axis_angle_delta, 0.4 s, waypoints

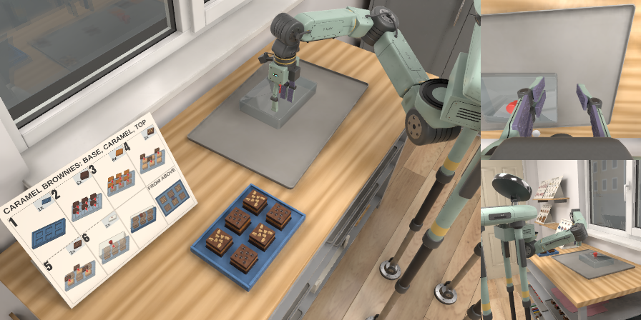R 661 33 142, 0 1 -100, 21 98 1, 57. Base. Camera 340 1008 989, 29 -61 -74, -90 -43 0

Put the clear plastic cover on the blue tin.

position: 6.1 -14.9 -1.5; rotation: -0.86 -0.51 0.07 0.5
base: 0.0 0.0 0.0
